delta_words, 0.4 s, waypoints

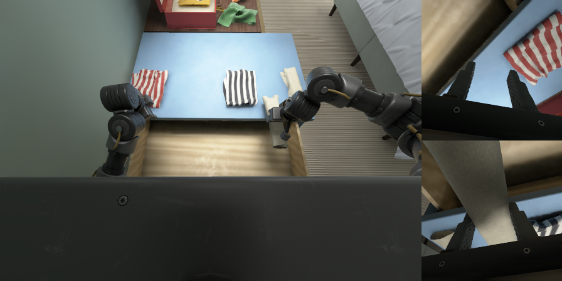R 272 626 371, 0 94 33, -100 0 1, 51. L -241 575 386, 4 91 41, -51 -34 79, 50. Base. Head 0 66. Camera 1488, 0 91 41, 100 0 0

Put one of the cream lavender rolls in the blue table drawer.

R left 14 down 10 near 70 tipaway 0 close 2 L right 0 B500500500
